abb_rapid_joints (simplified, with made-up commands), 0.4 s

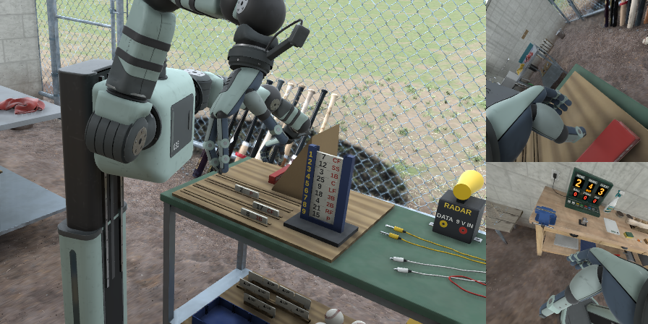R joints 170 -13 -36 99 15 -68 100, 408 -416 520, 47 -7 -88, -70 -64 -32, 81, tips 13 -10 103, 18 89 104, 3 90 105, -11 90 102. L joints 81 53 -5 33 42 -53 71, 244 738 57, 0 0 -100, 93 -38 0, 44, tips 13 -11 105, 18 -67 105, 4 -67 106, -10 -68 102. Torso joints 741. Base. Camera 547 -1063 766, -21 90 -37, 96 25 7
T_ROB_R: MoveAbsJ [170.0,-13.4,-35.8,98.8,15.3,-67.8,100.4], v10, fine, tool0;
T_ROB_R: g_MoveTo 80.6;
T_ROB_R: Set_thumb [12.5,-10.4,103.3];
T_ROB_R: Set_index [17.8,89.0,104.3];
T_ROB_R: Set_middle [3.3,89.6,105.3];
T_ROB_R: Set_ring [-10.6,89.9,102.2];
T_ROB_L: MoveAbsJ [81.5,53.1,-4.9,33.4,42.5,-53.4,70.6], v10, fine, tool0;
T_ROB_L: g_MoveTo 43.6;
T_ROB_L: Set_thumb [12.7,-11.0,104.7];
T_ROB_L: Set_index [18.1,-67.3,105.5];
T_ROB_L: Set_middle [3.6,-67.0,105.8];
T_ROB_L: Set_ring [-10.4,-67.8,102.4];
Set_torso [740.8];
Set_base [0.0,0.0,0.0];

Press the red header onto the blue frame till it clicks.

T_ROB_R: MoveAbsJ [169.7,-13.5,-35.3,98.3,15.4,-68.1,101.0], v60, fine, tool0;
T_ROB_L: MoveAbsJ [79.6,52.7,-5.1,31.6,41.0,-55.2,71.7], v50, fine, tool0;
T_ROB_L: Set_thumb [12.8,-11.1,104.7];
T_ROB_L: Set_index [18.0,-67.5,105.4];
T_ROB_L: Set_middle [3.7,-67.1,105.8];
T_ROB_L: Set_ring [-10.5,-67.6,102.0];
Set_base [-3.0,-2.4,0.0];
